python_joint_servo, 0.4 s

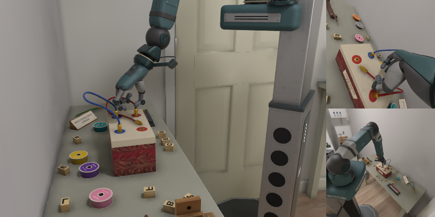R joints -66 61 103 -21 -6, 275 522 947, 7 -2 -100, 32 95 0, 14, tips 17 26 106, 17 68 108, 7 44 74. Torso joints 870. Base. Camera -278 1175 1241, 52 -79 -32, -84 -55 -2
arm.servo_j([-1.160, 1.063, 1.793, -0.365, -0.112])
arm.gripper.move(0.014)
arm.move_thumb(0.017, 0.026, 0.106)
arm.move_index(0.017, 0.068, 0.108)
arm.move_middle(0.007, 0.044, 0.074)
torso.move(0.870)
base.move(0.000, 0.000, 0.000)

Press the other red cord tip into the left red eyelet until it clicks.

arm.servo_j([-1.193, 1.098, 1.780, -0.387, -0.111])
arm.gripper.move(0.009)
arm.move_thumb(0.018, 0.031, 0.105)
arm.move_index(0.017, 0.064, 0.106)
arm.move_middle(0.007, 0.044, 0.073)
